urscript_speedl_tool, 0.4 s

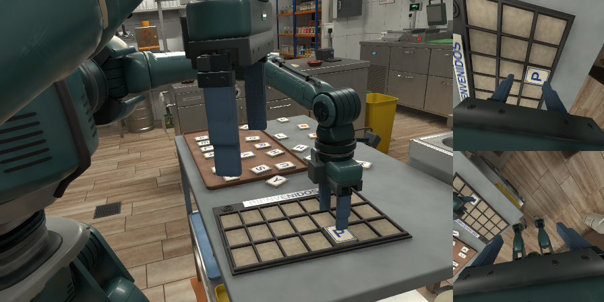R 8 102 301, 0 100 0, -28 0 -96, 110. L 172 355 544, 0 100 1, 16 1 -99, 59. Base. Camera 404, -3 36 93, 100 9 0

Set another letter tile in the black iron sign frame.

speedl(in_tool([0.000, 0.000, 0.000, 0.00, 0.00, 0.00]), a=5) # right
rq_move(0) # right
speedl(in_tool([-0.039, -0.212, -0.013, 0.00, -0.01, 0.29]), a=5) # left
rq_move(119) # left
set_base([0.000, 0.000, 0.000])
